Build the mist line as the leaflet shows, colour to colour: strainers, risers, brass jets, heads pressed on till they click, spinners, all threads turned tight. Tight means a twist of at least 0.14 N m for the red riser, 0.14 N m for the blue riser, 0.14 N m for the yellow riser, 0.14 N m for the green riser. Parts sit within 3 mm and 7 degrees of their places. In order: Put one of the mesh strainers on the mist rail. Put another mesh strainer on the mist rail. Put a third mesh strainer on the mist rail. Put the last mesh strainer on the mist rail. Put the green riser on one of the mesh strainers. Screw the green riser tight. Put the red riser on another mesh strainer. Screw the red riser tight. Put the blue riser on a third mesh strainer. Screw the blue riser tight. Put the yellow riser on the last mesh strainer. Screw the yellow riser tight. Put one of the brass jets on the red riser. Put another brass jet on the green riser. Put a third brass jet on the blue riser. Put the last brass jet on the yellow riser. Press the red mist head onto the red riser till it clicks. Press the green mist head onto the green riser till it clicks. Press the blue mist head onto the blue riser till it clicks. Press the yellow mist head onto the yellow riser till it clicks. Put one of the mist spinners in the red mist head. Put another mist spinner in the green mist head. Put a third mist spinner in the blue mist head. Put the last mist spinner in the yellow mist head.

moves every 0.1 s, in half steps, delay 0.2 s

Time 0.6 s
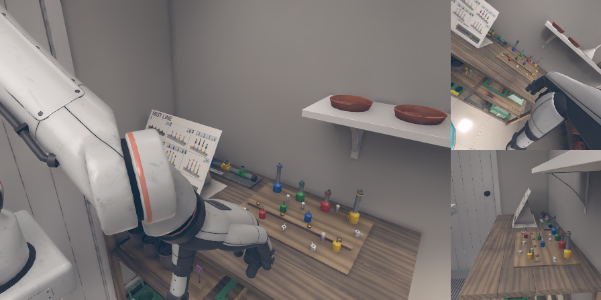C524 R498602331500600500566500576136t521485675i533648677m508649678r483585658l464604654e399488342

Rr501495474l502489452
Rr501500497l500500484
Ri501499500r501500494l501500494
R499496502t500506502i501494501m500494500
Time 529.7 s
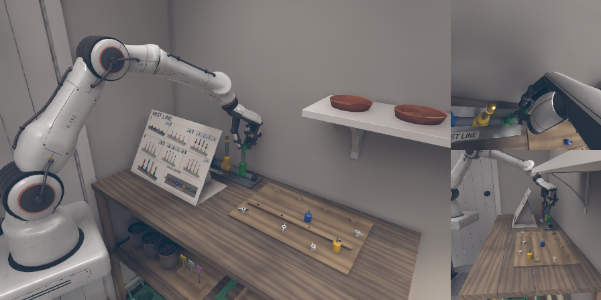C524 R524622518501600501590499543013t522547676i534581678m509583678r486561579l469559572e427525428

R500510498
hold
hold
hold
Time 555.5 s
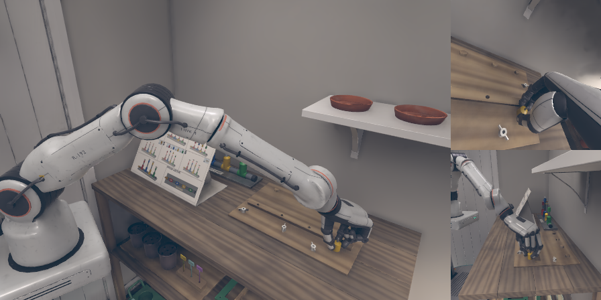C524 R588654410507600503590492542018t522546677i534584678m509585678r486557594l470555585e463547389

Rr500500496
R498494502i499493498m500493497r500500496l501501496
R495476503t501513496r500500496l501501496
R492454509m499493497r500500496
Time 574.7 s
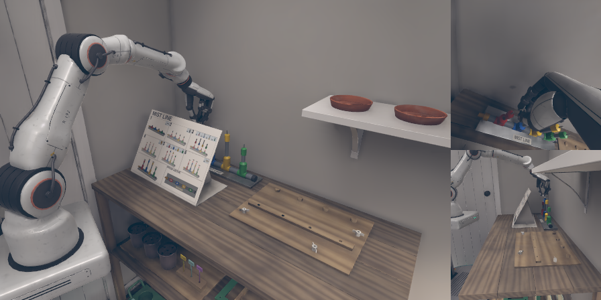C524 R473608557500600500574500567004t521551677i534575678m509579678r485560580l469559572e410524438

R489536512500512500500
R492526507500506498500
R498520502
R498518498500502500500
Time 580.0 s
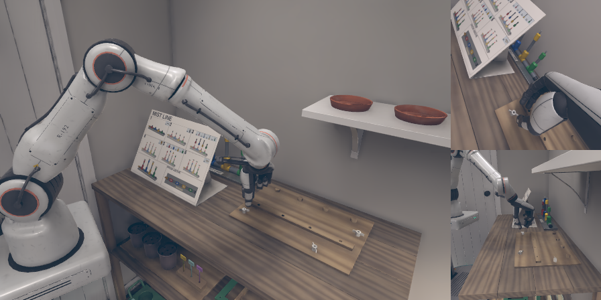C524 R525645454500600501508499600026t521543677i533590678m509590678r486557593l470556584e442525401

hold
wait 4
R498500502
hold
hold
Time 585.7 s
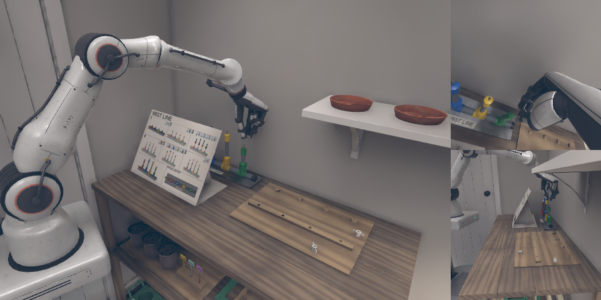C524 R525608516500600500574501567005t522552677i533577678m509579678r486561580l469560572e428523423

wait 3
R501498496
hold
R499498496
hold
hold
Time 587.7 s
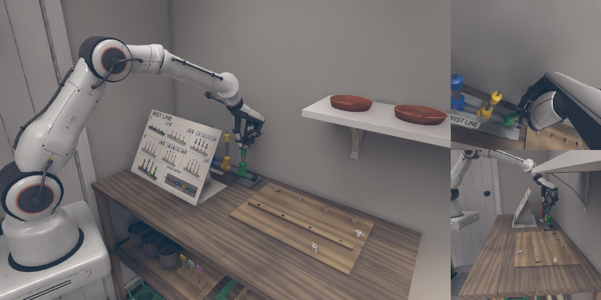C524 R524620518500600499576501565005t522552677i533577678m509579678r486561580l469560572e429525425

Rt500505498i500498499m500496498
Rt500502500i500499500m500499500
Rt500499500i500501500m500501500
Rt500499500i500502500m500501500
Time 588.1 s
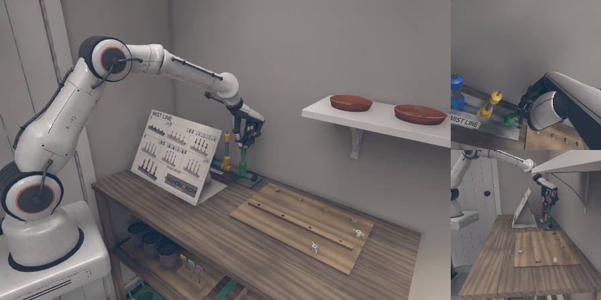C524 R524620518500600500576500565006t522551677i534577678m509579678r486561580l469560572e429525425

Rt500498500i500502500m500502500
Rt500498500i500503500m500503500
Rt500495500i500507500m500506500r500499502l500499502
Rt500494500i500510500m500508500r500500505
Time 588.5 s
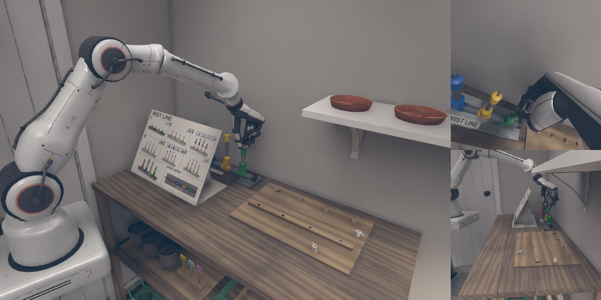C524 R524620518500600500576500565011t521549677i534579678m509582678r486561580l469560572e429525425

Rr500497508l501497507
Rr500498505l502496506
Rr500499503l501498507
Rr500500503l501499505
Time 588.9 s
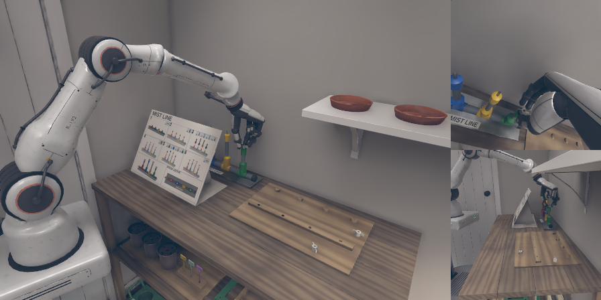C524 R524620518500600500576500565025t521543677i534589678m509590678r486558587l469556578e429525425

R500494498l500501504
R501478494500502498500r500500503l500500502
R503460486r500500503l500500501
R515460456500508500500r500499502
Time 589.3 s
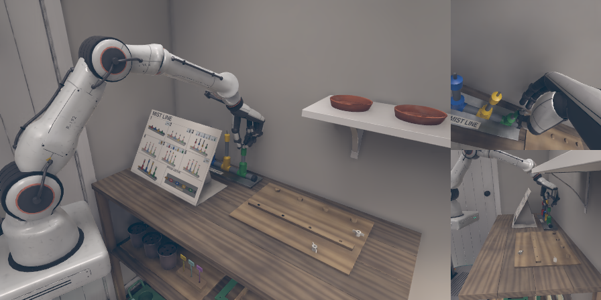C524 R524619518500600500576500565025t521543677i534589678m509590678r486558591l469556584e428525425

R532472427500514500500r500499502l501500501
R540490408500518500500
R538500406500520502500
R539508402500520502500
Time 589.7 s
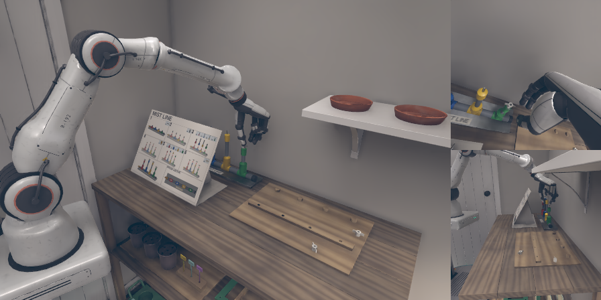C524 R530613505501600500582499558025t521543677i534589678m509590678r486557593l470555585e426521419

R541510404498518500500
R540514406498520500500
R540516406498520500500
R540516406498518500500
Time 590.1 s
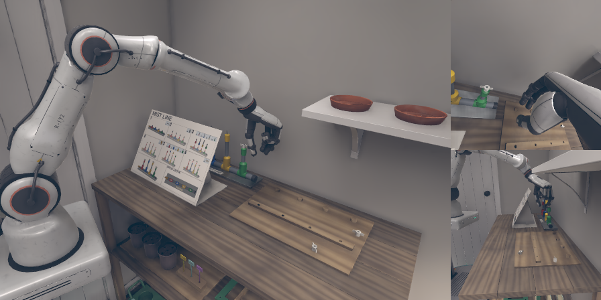C524 R537615486500600500588500547025t521543677i534589678m509590678r486557594l470555585e427519413

R538518406498518500500
R538520406498520498500
R538520406498520498500
R538520408498518500500
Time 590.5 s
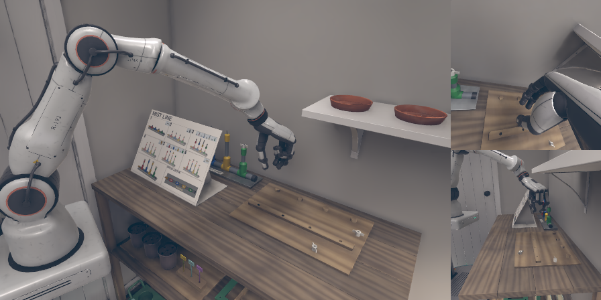C524 R546619466500600500594500533025t521543677i534589678m509590678r486557594l470555585e429518408

R540522408498518500500
R540524406498520500500
R538524406498520500500
R538526410498518498500
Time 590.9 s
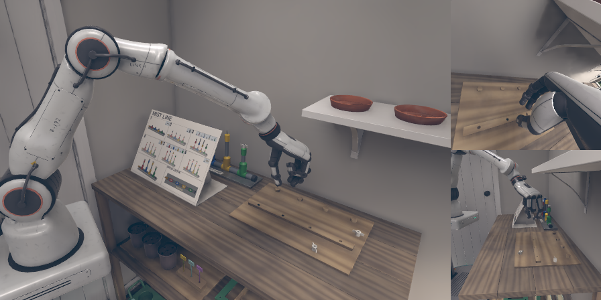C524 R556625443499600500599501517025t521543677i534589678m509590678r486557594l470555585e433520402

R540526410498518498500
R538530408498518500500
R537534412498518500500
R534544417498518498500
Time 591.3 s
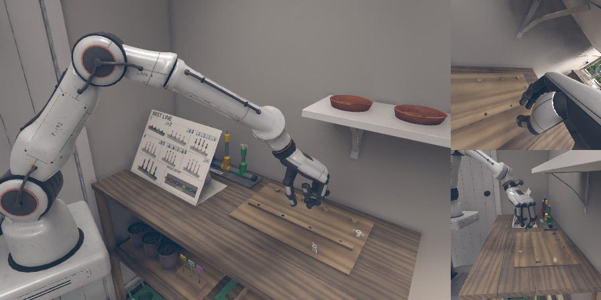C524 R564630425499600500600501505025t521543677i534589678m509590678r486557594l470555585e438522399

R532548427498516498500
R519550451498510498500
R508542481498504498500
R501526496
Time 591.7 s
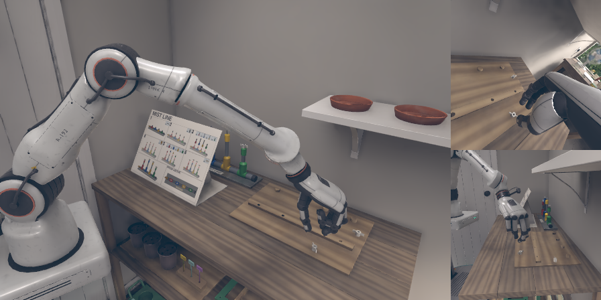C524 R571642407499600500600501492025t521543677i534589678m509590678r486557594l470555585e447528394

hold
hold
hold
hold
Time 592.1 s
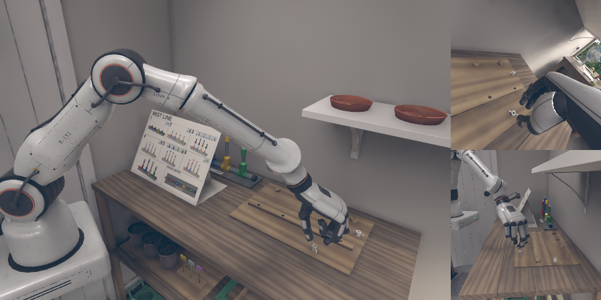C524 R572645407500600500600500492025t521543677i534589678m509590678r486557594l470555585e448530395

hold
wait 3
R496498501
hold
hold
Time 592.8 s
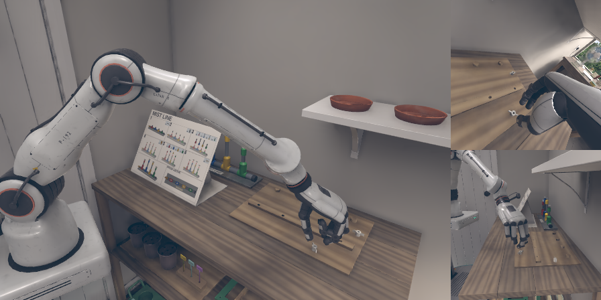C524 R572645407500600500600500492025t521543677i534589678m509590678r486557594l470555585e448530395

hold
R499514506
R497532512
R499542514
R499536512
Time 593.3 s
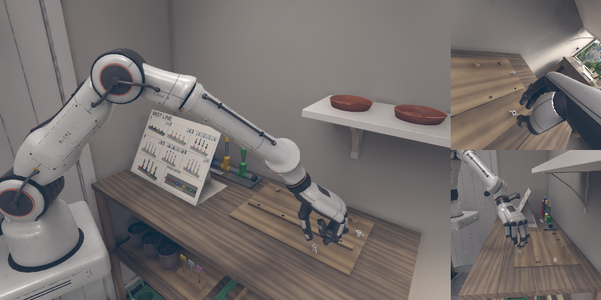C524 R571648408500600500600500492025t521543677i534589678m509590678r486557594l470555585e450531395

R498530508
R497520503
R498510502
hold
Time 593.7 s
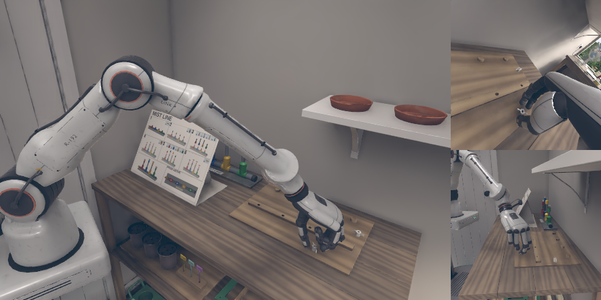C524 R572655410500600500600500492025t521543677i534589678m509590678r486557594l470555585e452534396

hold
hold
Rt500506500i500496501m500495500
hold
Rt500507500i500495500m500495500
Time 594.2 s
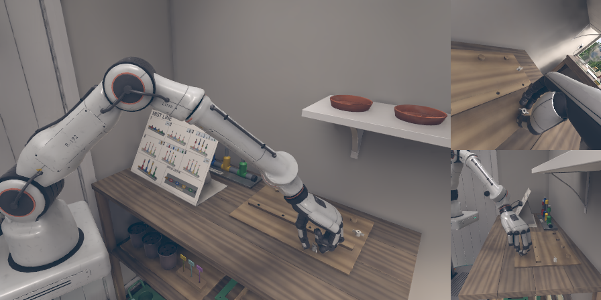C524 R572656410500600500600500492024t521544677i534589678m509589678r486557594l470555585e452534397

Rt500506500i500493500m500495500
Rt500507500i500494500m500495500
Rt500507499i500493499m500494499
Rt501508499i500493500m500494500
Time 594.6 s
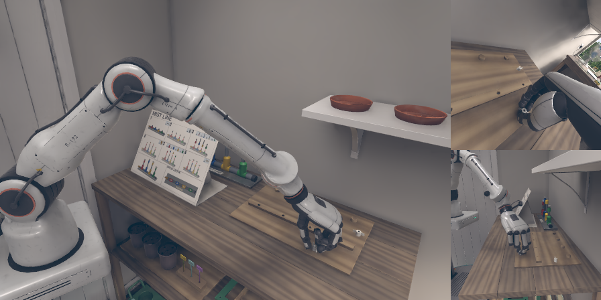C524 R572656410500600500600500492010t521550678i534581679m509582678r486557594l470555585e452534397

Rt501505498i500498499m500498499
Rt501509497i499498499m499497498r500500498l500500498
Rt501511496i499498498m499496497r500500496l501500496
R498490500t501510497r500500496
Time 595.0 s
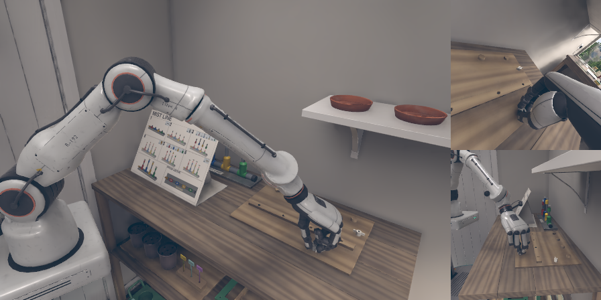C524 R572656410500600500600500492006t521552677i534577678m509580678r486557593l470555584e452534397

R498470500r500500496l501501496
R493448513500498500500t500506498i499498499m500496498r499500496l501501496
R482434535500494500500r499500496
R473434560500490500500r500501496l500501497
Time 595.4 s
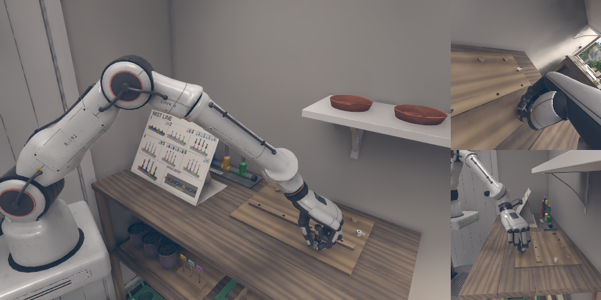C524 R572653411500600500600500492004t521553677i534577678m509581678r486557588l471556580e451533397

R465440576500488500500
R460448590500486500500t501507498i500497499r500502498l500501498
R460454592500484502500t501508498m500495498r499502498l500501498
R460458594500484502500r499501497l500501498
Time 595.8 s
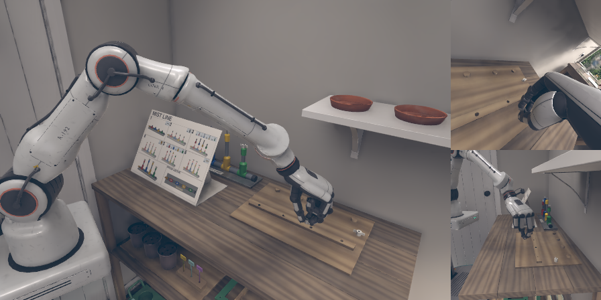C524 R565638427501600500600499501005t521553677i534577678m509581678r486558584l470558576e442525401

R459460596500484500500i499497499r499501497l500501498
R457462597502484500500r500502498l500501498
R456466593502484502500r500502498
R456466593502486502500
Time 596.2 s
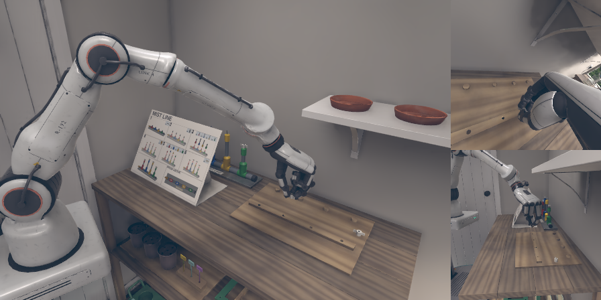C524 R556629448501600499599499513005t521553677i534577678m509581678r486560580l469559573e435522406

R454466592502484502500
R452464592502484500500
R450462590502484500500
R449466587502484500500
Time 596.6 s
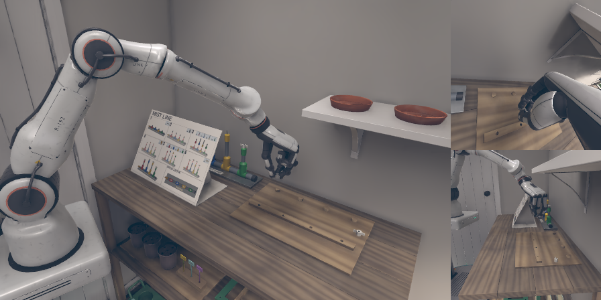C524 R546622469501600499597500524005t521553677i534577678m509581678r486561580l469559572e430520410

R444466588502484502500
R443464586502484502500
R441462586502484500500
R440466581502484500500
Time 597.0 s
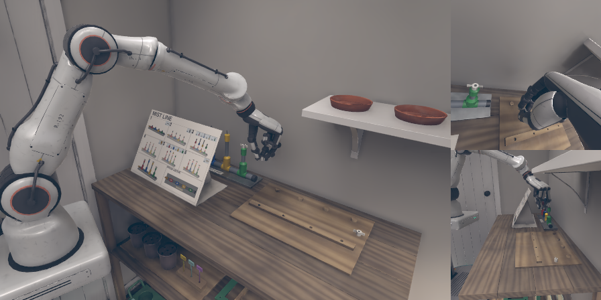C524 R536616486500600499594500534005t521553677i534577678m509581678r486561580l469559572e426519413

R438466581502484500500t500507498
R438464579502486502500t500508498
R434464578500484502500t500507498
R432466578500484500500t500508498
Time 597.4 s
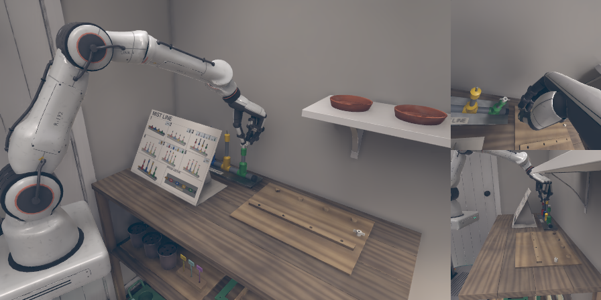C524 R523608505501600499589500545005t521553677i534577678m509581678r486561580l469559572e421518417

R432466578502484500500t500507498
R432466578502484502500t500508498
R431468575502484502500m500494498
R430470577502484500500t500507498m500495498
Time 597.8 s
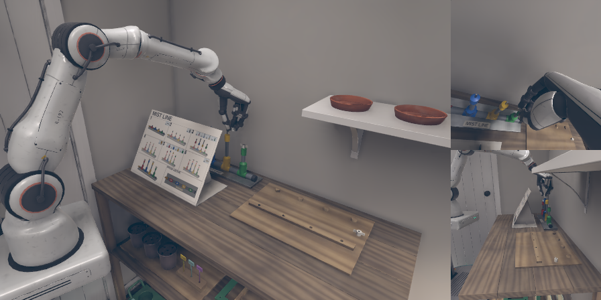C524 R509601522501600499583500555005t521553677i534577678m509581678r486561580l469559572e417518422

R431472575502484500500t501508498
R444488562502488500500t501507498r500500501l501500501
R463510539502492502500t500506499i499498500
R484520517502496502500t500507498r500499501l501499501
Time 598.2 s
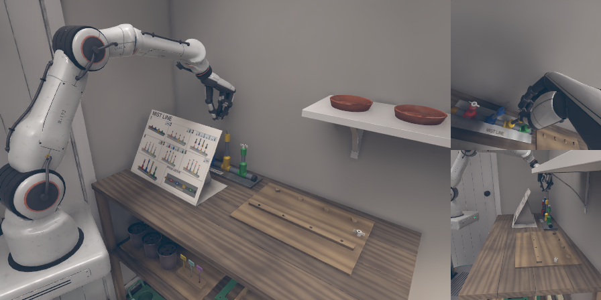C524 R494595539501600499576500565005t521553677i534577678m509581678r486561580l469559572e414520427

Rt500508498i499497499m499494497
R498500498r500500499
Rt500507498i500498499m500495498
Rt501506498r499500500
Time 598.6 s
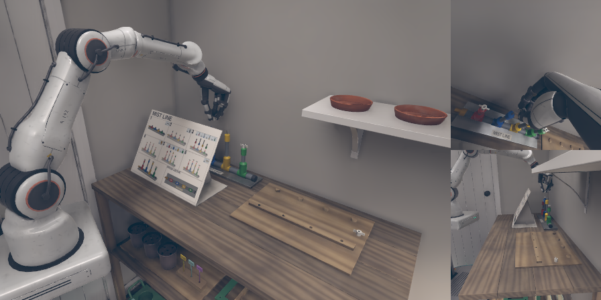C524 R490598544500600499574500567004t521553677i533577678m509580678r486560581l469559573e414521430

Rr500500501l501500501
Rr500500502
Rl501500501
hold
hold
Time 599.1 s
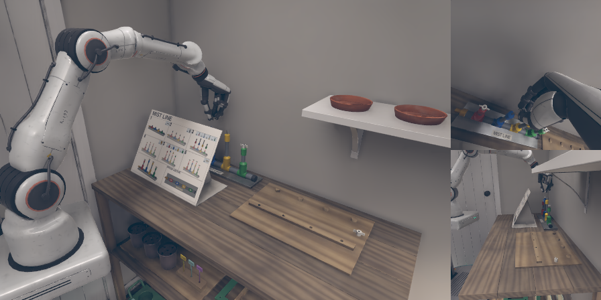C524 R490598544500600499575500567005t521553677i534577678m509580678r486560582l470558575e414521430

hold
R501498496
R501498494
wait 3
R493514505500502500500
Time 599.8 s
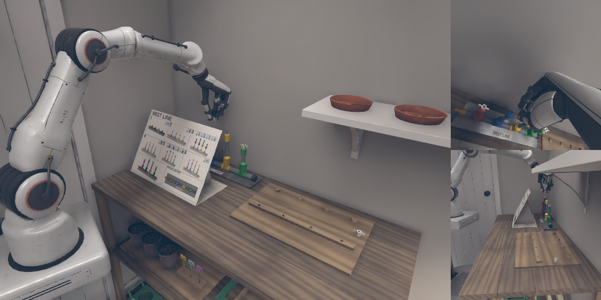C524 R490598543500600499575500567005t521553677i534577678m509580678r486560582l470558575e414521430

R490532510500506500500
R490536510500506500500
R493526505t500507498
R496520499500502498500
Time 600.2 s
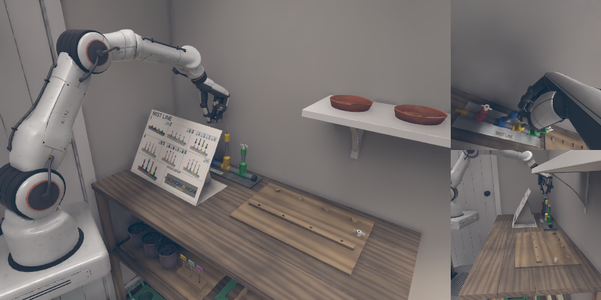C524 R489604545500600499577501564005t521553677i534577678m509580678r486560582l470558575e414522432

R498520498
R498518498r500500499
R501518496
Rr500499500
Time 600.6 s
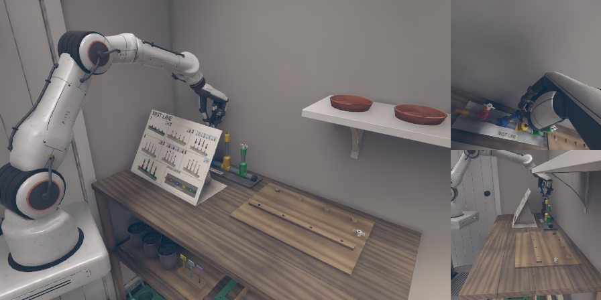C524 R488609546501600499577500564005t521552677i534577678m509580678r486560582l470558575e414523433

Rl500500501
R501498496
Rr499501500
Rt500506498m499496498r500501499l500500499
R500498498t500502500i500499500m500499500r500500499
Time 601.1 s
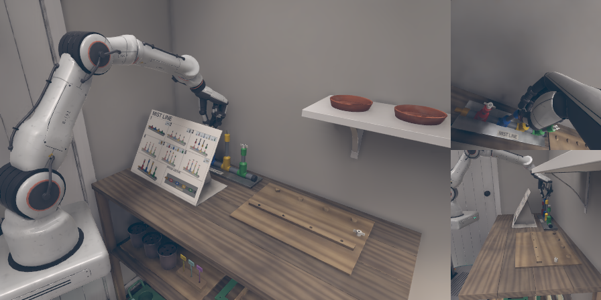C524 R488610546501600499577500564005t521552677i534577678m509580678r486559583l469558575e414523433

Rt500499500i500501500m500501500r500499500l501500500
Rt500499500i500502500m500502500l500500501
Rt500499500i500503500m500502500
Rt500498500i500503500m500503500
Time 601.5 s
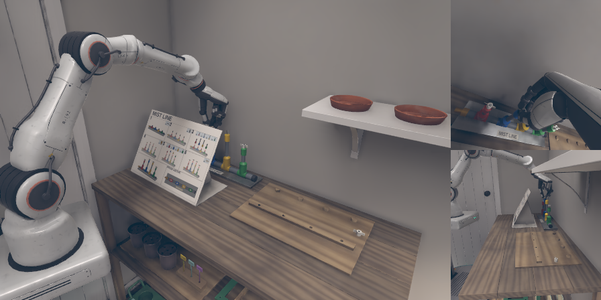C524 R488610546501600499577500564007t521551677i534577678m509581678r486559582l469558575e414523433

Rt500495499i500507500m500505500r500500502l501499501
Rt500491499i500510500m500508500r500501505l501500502
Rt500494500m500506500r500500505l500501504
Rr500500505l500501504
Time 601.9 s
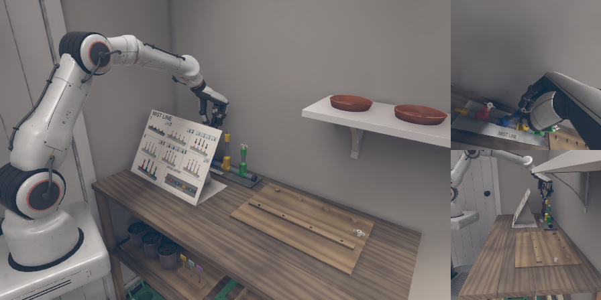C524 R489610546501600499577500564016t521547677i534583678m509586678r486559584l469558576e414523433

R499494496l501497505
R501476494r500500503l501497505
R509460486r500500503
R529460461502502498500r500499502l501500502
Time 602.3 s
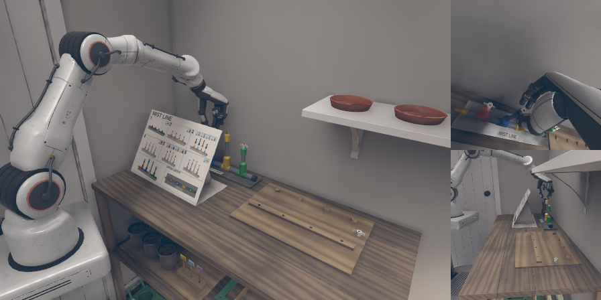C524 R488610546501600499577500564027t521542677i534589678m509590678r486559590l469556582e414523433

R549472435502504498500r500499501
R560486421505504497500r500499501
R563496417505504497500r500499501
R563502417503506497500r500499501
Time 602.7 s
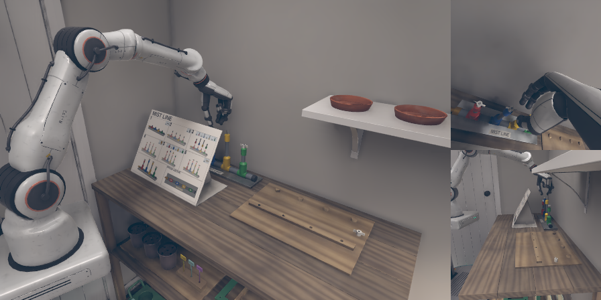C524 R496602536502600501578498562027t521542677i534589678m509590678r486558593l470556585e414519425

R565504416501506496500
R563508417501504496500
R565508416503504497500
R563508417503506495500
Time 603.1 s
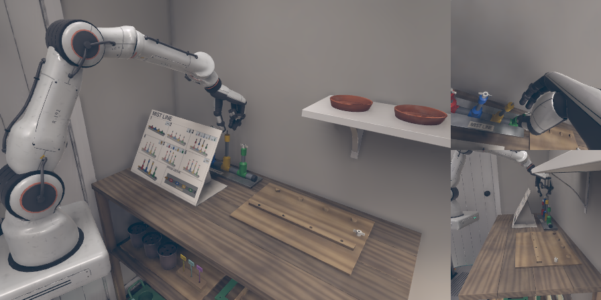C524 R510604518504600503580495560027t521542677i534589678m509590678r486557594l470556585e416516417

R563510417501506494500
R563512417501506496500
R563514417503506497500
R563514417503504495500
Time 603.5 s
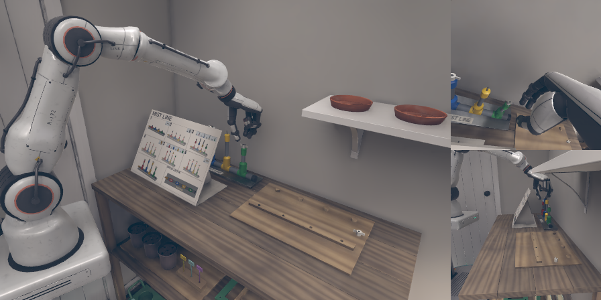C524 R523606503507600505582491557027t521542677i534589678m509590678r486557594l470556585e417515413

R563514417501504494500
R563514417501506494500
R562514421501506496500
R564516422501504496500
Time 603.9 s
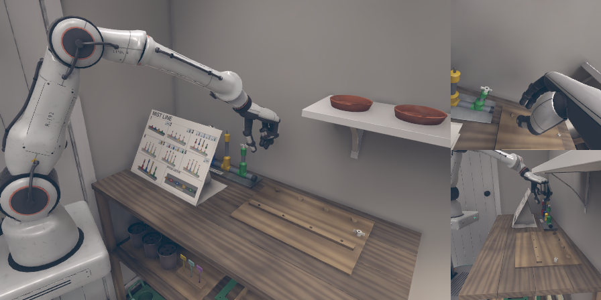C524 R539610483511599507584487553027t521542677i534589678m509590678r486557594l470556585e423515407

R566518420503504495500
R566518420503506495500
R566518422501506496500
R567520426501504496500
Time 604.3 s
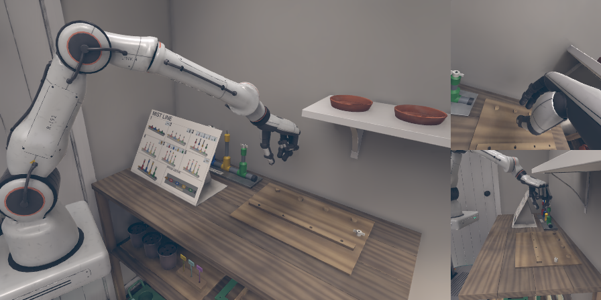C524 R552613468513599508585485551027t521542677i534589678m509590678r486557594l470556585e428517404

R566522428501504496500
R569524427501506496500
R570524431501506496500
R571528433
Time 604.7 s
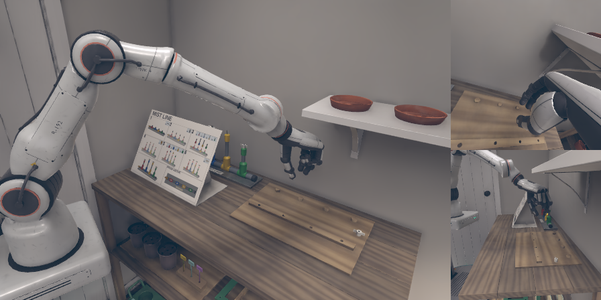C524 R569619449515598509586482547027t521542677i534589678m509590678r486557594l470556585e440524400

R575530436501504496500
R576532443500506498500
R576534449
R581538456498504500500
